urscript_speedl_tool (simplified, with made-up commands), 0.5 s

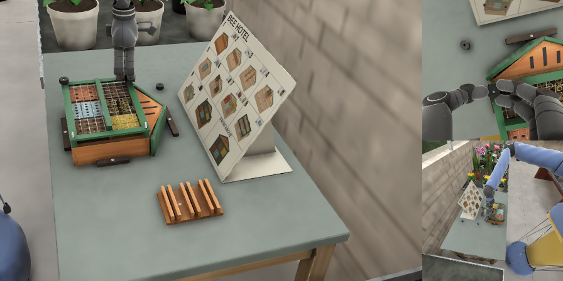R -195 662 1178, 1 100 0, 5 0 -100, 12, tips 0 -19 158, 15 16 160, -15 15 160. Base. Camera 754, 4 60 80, 100 -7 0

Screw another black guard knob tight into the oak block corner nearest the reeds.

speedl(in_tool([0.002, 0.001, 0.001, 0.00, 0.00, 1.87]), a=5)
rq_move(255)
set_thumb([0.000, -0.006, 0.005])
set_index([0.000, 0.002, 0.002])
set_middle([0.000, 0.003, 0.004])
set_base([0.000, 0.000, 0.000])
